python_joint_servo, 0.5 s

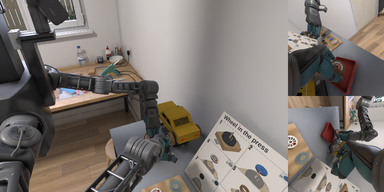R joints 62 94 -66 132 89 -33 -73, 486 -301 155, 77 -12 -62, 1 98 -17, 6, tips 19 32 107, 19 60 108, 6 45 63, -10 43 56. L joints 62 11 -62 85 -96 78 145, 468 -110 82, -5 -1 -100, 18 98 -2, 35, tips 15 -11 124, 14 -77 125, 6 -45 63, -11 -42 56. Torso joints 373. Camera 247 -713 692, 28 81 -52, 93 -35 -5
right.servo_j([1.081, 1.639, -1.158, 2.306, 1.549, -0.568, -1.276])
right.gripper.move(0.006)
right.move_thumb(0.019, 0.032, 0.107)
right.move_index(0.019, 0.060, 0.108)
right.move_middle(0.006, 0.045, 0.063)
right.move_ring(-0.010, 0.043, 0.056)
left.servo_j([1.079, 0.192, -1.086, 1.491, -1.678, 1.355, 2.526])
left.gripper.move(0.035)
left.move_thumb(0.015, -0.011, 0.124)
left.move_index(0.014, -0.077, 0.125)
left.move_middle(0.006, -0.045, 0.063)
left.move_ring(-0.011, -0.042, 0.056)
torso.move(0.373)

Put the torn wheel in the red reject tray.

right.servo_j([1.082, 1.639, -1.157, 2.305, 1.551, -0.570, -1.278])
right.gripper.move(0.000)
right.move_thumb(0.019, 0.037, 0.104)
right.move_index(0.020, 0.052, 0.103)
right.move_ring(-0.010, 0.042, 0.056)
left.servo_j([1.112, 0.094, -1.090, 1.333, -1.599, 1.434, 2.508])
left.gripper.move(0.020)
left.move_thumb(0.016, -0.033, 0.121)
left.move_index(0.017, -0.054, 0.120)
